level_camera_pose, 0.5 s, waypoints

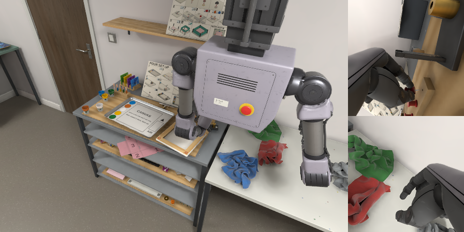R 706 766 882, -4 100 -7, 44 8 89, 11, tips 15 28 125, 22 65 126, 5 43 74, -11 40 66, -27 38 59. L 177 969 1230, -50 69 52, -52 24 -82, 0, tips 14 -35 125, 21 -53 126, 5 -44 66, -12 -42 59, -27 -39 54. Base. Camera 1019, 1 61 79, 100 -2 0
R676691470496600493544508589011t500500500i500500500m500500500r500500500l500500500 L544742557450569552448524418000t500500500i500500500m500500500r500500500l500500500 B500500500

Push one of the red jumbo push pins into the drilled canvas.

R676692470m500500499r500499499 L545744556450569552448524418001t502492498i499508497r500500499l500499499
